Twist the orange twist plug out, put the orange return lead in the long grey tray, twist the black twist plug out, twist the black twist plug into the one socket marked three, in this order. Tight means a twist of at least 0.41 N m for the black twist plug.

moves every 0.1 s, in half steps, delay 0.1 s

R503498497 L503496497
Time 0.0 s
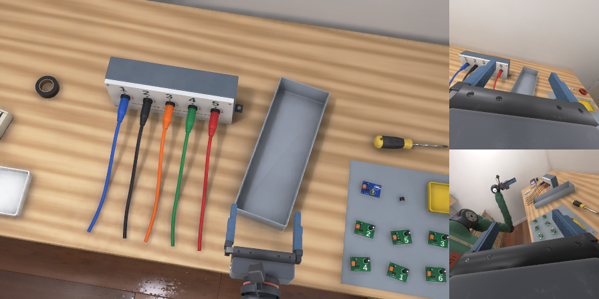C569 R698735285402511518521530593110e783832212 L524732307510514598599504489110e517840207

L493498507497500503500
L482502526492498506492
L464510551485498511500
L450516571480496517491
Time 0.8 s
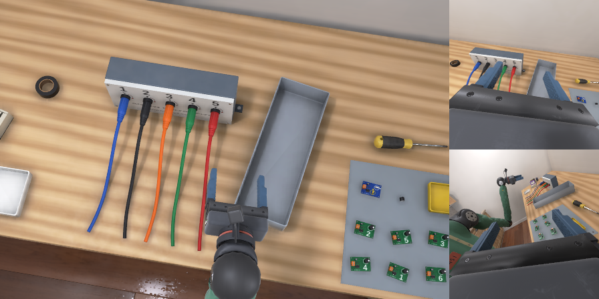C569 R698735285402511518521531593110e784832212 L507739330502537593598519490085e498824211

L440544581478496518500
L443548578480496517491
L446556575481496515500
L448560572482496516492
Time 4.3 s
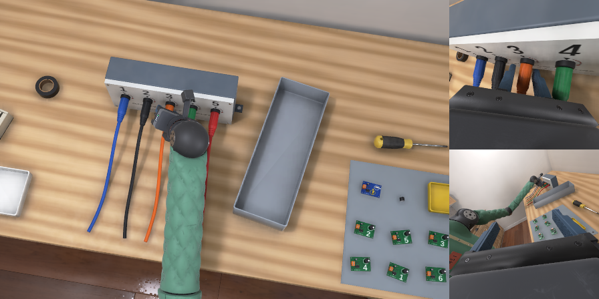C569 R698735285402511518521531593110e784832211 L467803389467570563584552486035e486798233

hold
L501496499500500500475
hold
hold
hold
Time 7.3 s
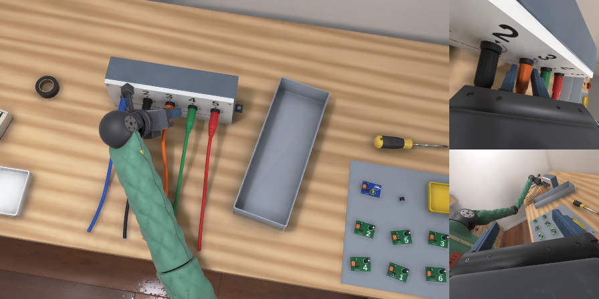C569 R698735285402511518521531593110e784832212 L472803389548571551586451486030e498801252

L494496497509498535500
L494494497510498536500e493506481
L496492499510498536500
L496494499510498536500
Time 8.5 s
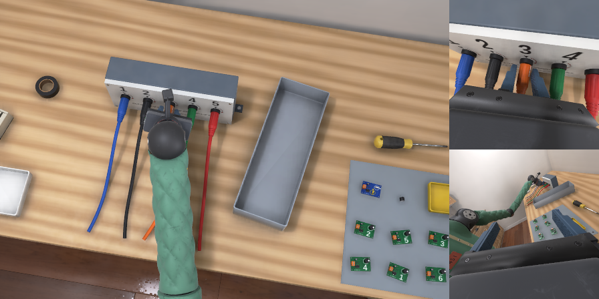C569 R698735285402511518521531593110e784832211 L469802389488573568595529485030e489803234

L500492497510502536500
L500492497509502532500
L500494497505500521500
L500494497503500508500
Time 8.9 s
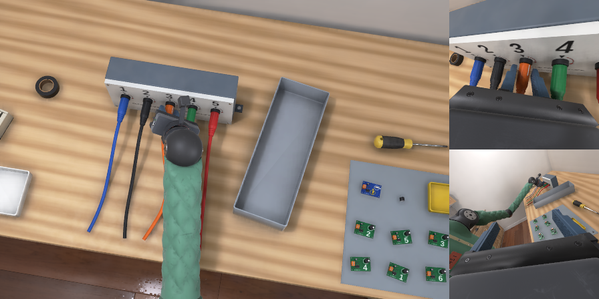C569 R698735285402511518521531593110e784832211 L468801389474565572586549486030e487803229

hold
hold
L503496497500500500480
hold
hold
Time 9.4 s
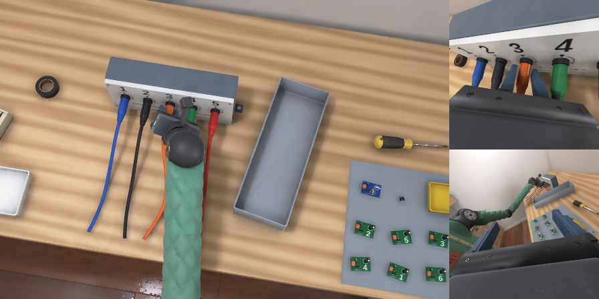C569 R698735285402511518521531593110e784832211 L468801389474564572586550487029e487804229

hold
L503496497500500497500
L503498497498500485500e512508516
L503498497496500472500
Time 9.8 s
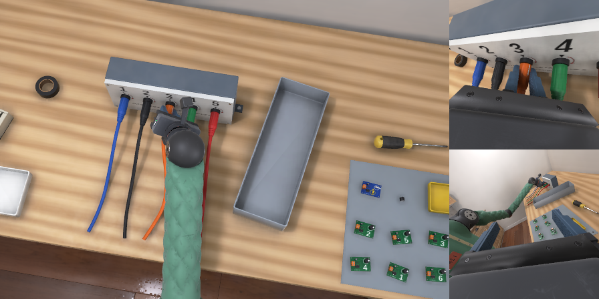C569 R698735285402511518521531593110e784832211 L468801389475565572586549487021e488804230

L506498497495500466500
L506498497495500466500
L506498497494500465500
L506498497495500466500
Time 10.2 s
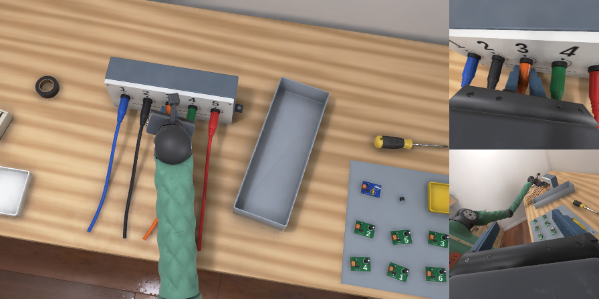C569 R698735285402511518521531593110e784832211 L469801389489571569595529485021e489804232

L506498497495500466500e520506532
L506498497495500466500
L506498497495500463500
L506498497495500463500
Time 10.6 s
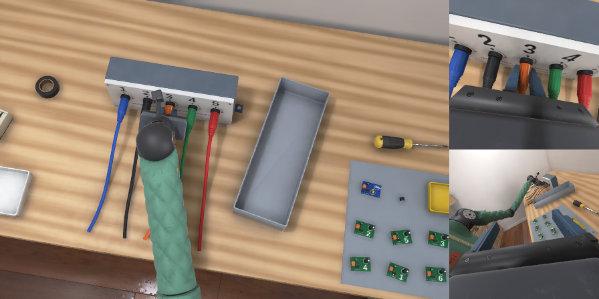C569 R698735285402511518521531593110e784832211 L469801389510574566599501484021e492805238

L506498497494500465500
L506496497494500465500e520502534
L506496497494500465500
L506496497494500465500
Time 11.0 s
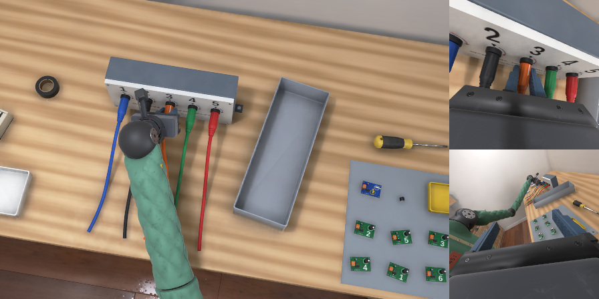C569 R698735285402511518521531593110e784832211 L470801388529572563596475485021e495805243

L506496497494500465500
L506496497495500466500
L506496497496500472500
L504496496496500478500e518500527
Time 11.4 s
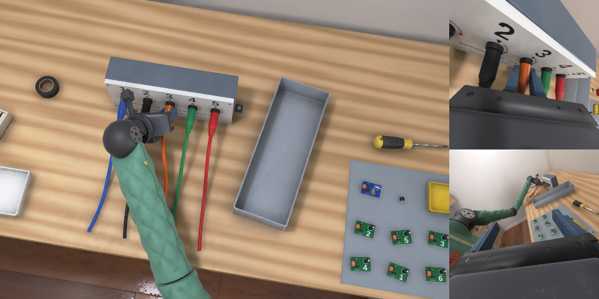C569 R698735285402511518521531593110e784832211 L471801388544566561588454486021e497805246

L504496493498500487500
L501496487
L499496477
L498496469
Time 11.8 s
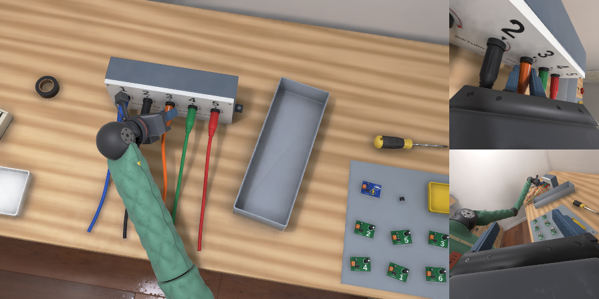C569 R698735285402511518521531593110e784832211 L471801388551562560583445487021e499806248

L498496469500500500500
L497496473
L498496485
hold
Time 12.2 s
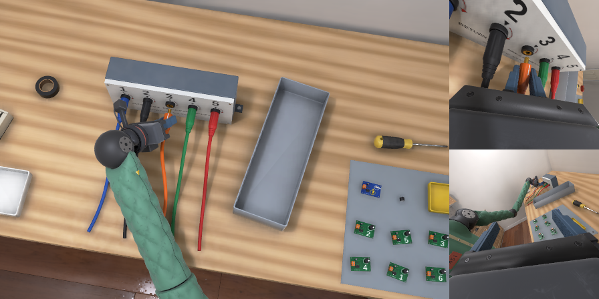C569 R698735285402511518521531593110e784832211 L470801382551562560583445487021e498808243

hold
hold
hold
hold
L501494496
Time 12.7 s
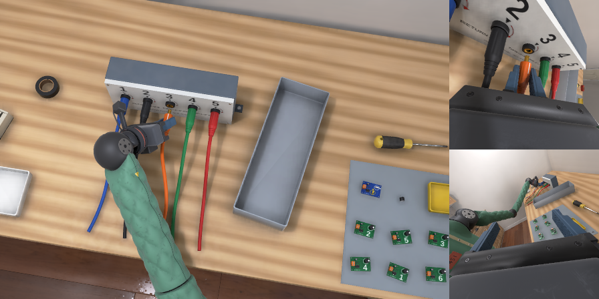C569 R698735285402511518521531593110e784832211 L470801382551562560583445487021e498808243

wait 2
L501494499
hold
L501482496500500503500
L500462494502500510500
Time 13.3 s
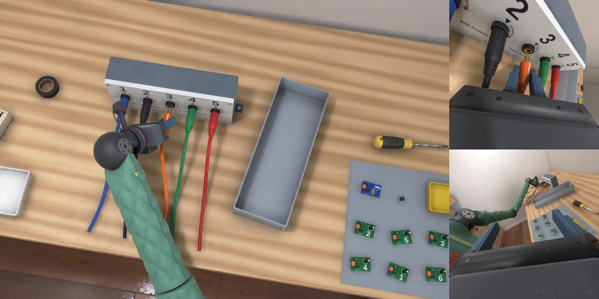C569 R698735285402511518521531593110e784832211 L470801382551562560583445487021e497808243

L498434493502500518500e483474507
L498408493503500527500e475462507
L500388492504500531500e468452506
L498382490505500534500e463442505
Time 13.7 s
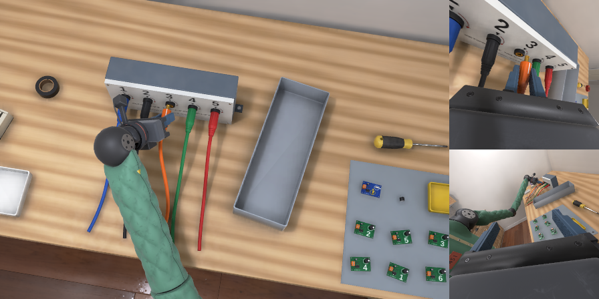C569 R698735285402511518521531593110e784832211 L469787381541568561590458486021e492801242

L502386491504500531500e466442507
L512388495504502531500e469440510
L534398501506504529500e477448514
L561412507507508525500e488460519
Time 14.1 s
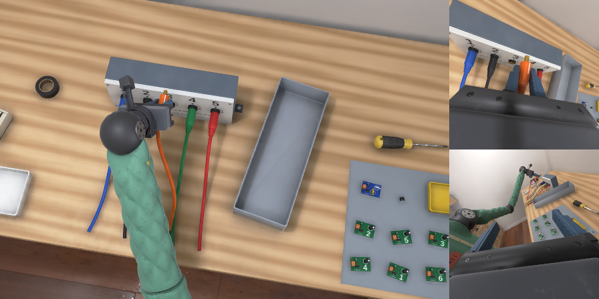C569 R698735285402511518521531593110e784832211 L471764380525573564597481484021e485790242

L587440514505510518500e501478525
L604464519503512511500e514492532
L612484523503512506500e523506534
L612492523503512503500e529512537
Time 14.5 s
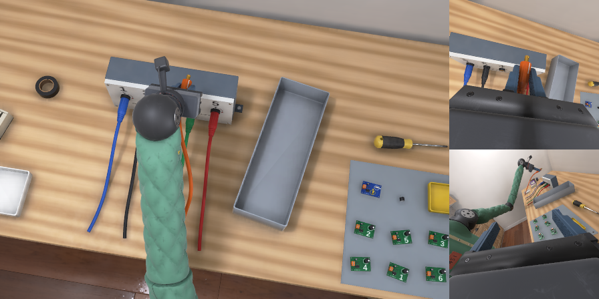C569 R698735285402511518521531593110e784832211 L489754384521574564597493477021e486787247

L612496523504512501500e532514539
L612494523504514501500e533512544
L614494523503514503500e536512546
L614494523501512501500e539510549
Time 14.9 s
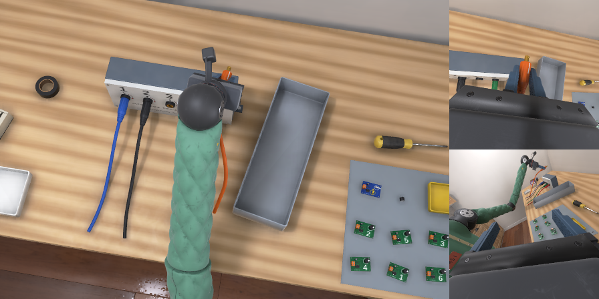C569 R698735285402511518521531593110e784832211 L511754389525572564595495468021e492790254

L614494523503512500500e542510549
L614496523504514501500e546512550
L614494523503514503500e549512553
L613494521503512503500e554510554
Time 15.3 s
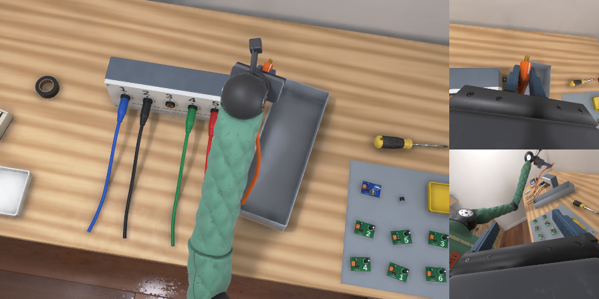C569 R698735285402511518521531593110e784832211 L535754395530571563591498460021e500792264

L599494519503510503500e549508547
L580496516501508501500e542506540
L551494509501506501500
L523496502
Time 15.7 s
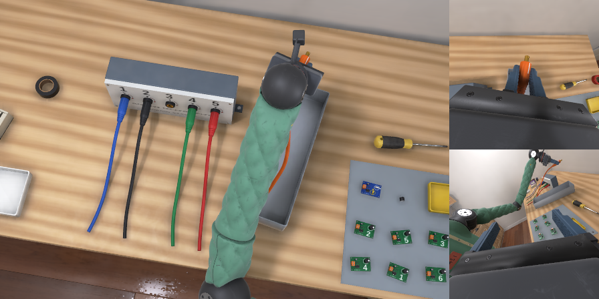C569 R698735285402511518521531593110e784832211 L552754399532571562589500454021e506793270

L506494497
hold
hold
hold
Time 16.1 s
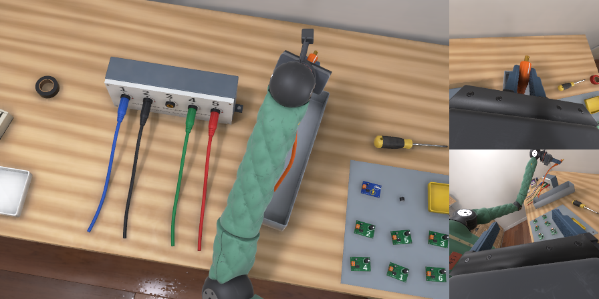C569 R698735285402511518521531593110e784832212 L555754399533571562588500453021e507793271

hold
L501496499
hold
hold
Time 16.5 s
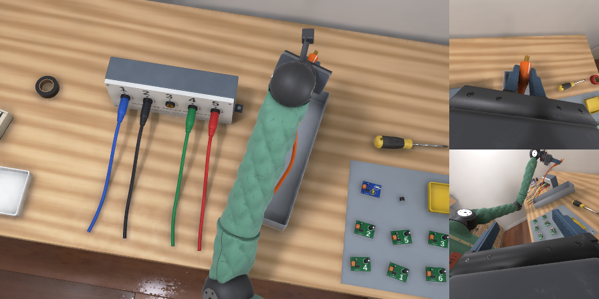C569 R698735285402511518521531593110e784832212 L555754399533571562588500453021e508793271

L501496496
hold
hold
hold
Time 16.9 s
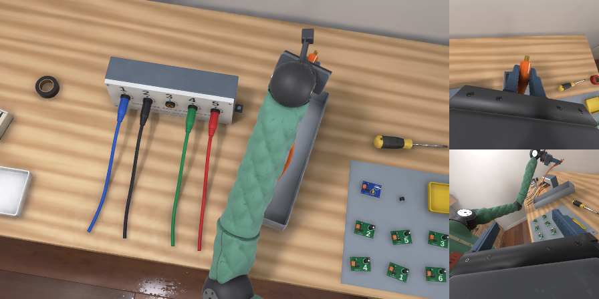C569 R698735285402511518521531593110e784832212 L555754399533571562588500453021e507793271

hold
hold
hold
hold
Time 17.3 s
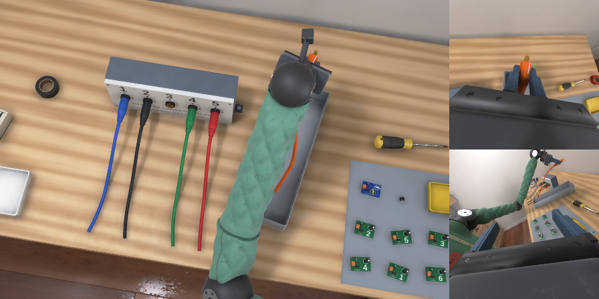C569 R698735285402511518521531593110e784832212 L555754399533571562588500453021e507793271

hold
hold
hold
hold
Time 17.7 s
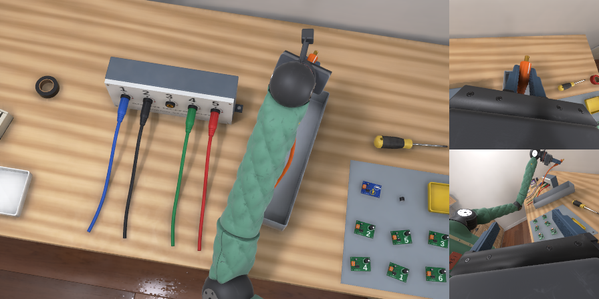C569 R698735285402511518521531593110e784832212 L555754399533571562588500453021e507793271

hold
hold
hold
hold
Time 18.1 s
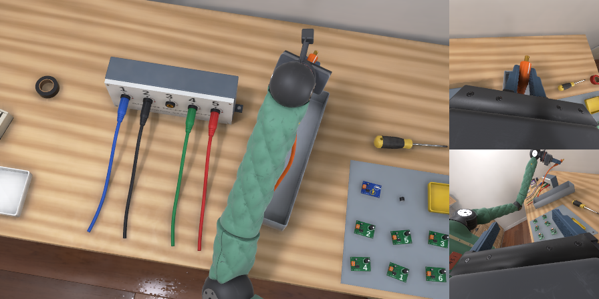C569 R698735285402511518521531593110e784832212 L555754399533571562588500453021e507793271

hold
Le494490500
Le470468492
Le452450484
Le448442483
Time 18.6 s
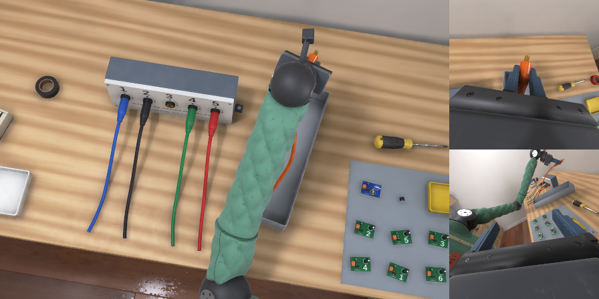C569 R698735285402511518521531593110e784832212 L555754399533571562588500453021e504790269

Le452440484
Le457440485
Le461438486
Le467442489
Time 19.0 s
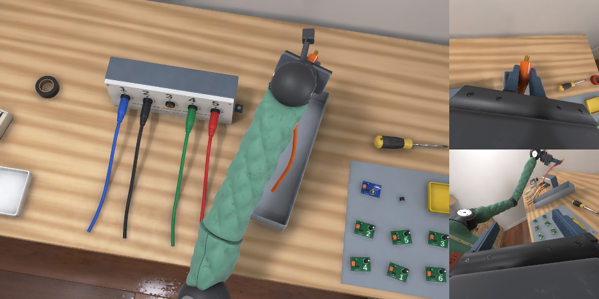C569 R698735285402511518521531593110e784832212 L555754399533571562588500453021e491774264

Le471444490
Le474446490
Le481448497
Le484452497
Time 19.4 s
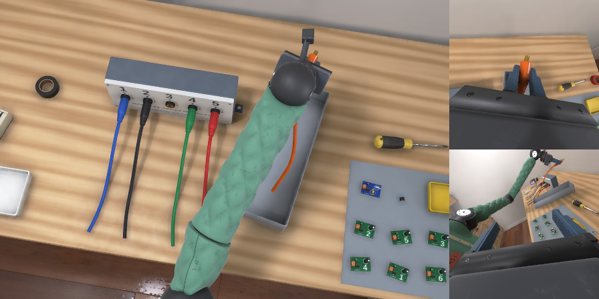C569 R698735285402511518521531593110e784832211 L555754399533571562588500453021e484762260

Le487452499
Le489456498
Le492460500
Le494462503
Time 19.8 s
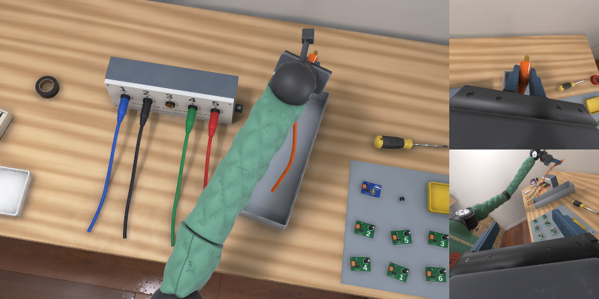C569 R698735285402511518521531593110e784832211 L555754399533571562588500453021e481754258

hold
Le503488508
hold
hold
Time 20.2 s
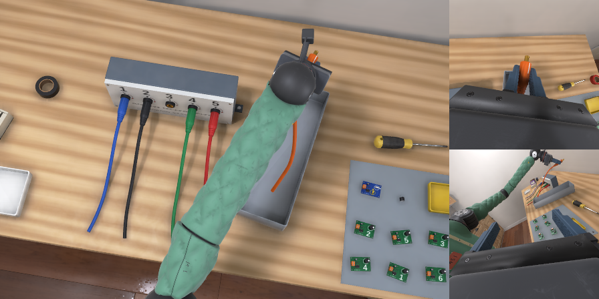C569 R698735285402511518521531593110e784832212 L555754399533571562588500453021e479747257

hold
hold
L500520497496500502500
L501546499494500503500
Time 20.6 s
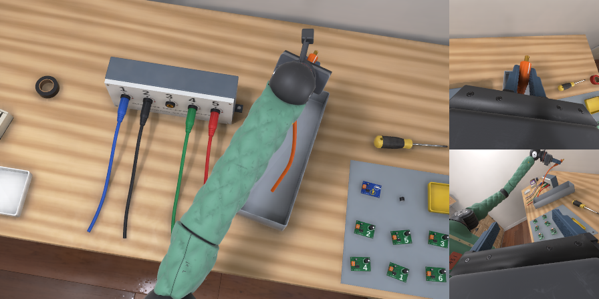C569 R698735285402511518521531593110e784832212 L555754399533571562588500453021e479747257

L503580500490500505500
L503600500486500506500
L501614499485500508500
L503614497486500509500
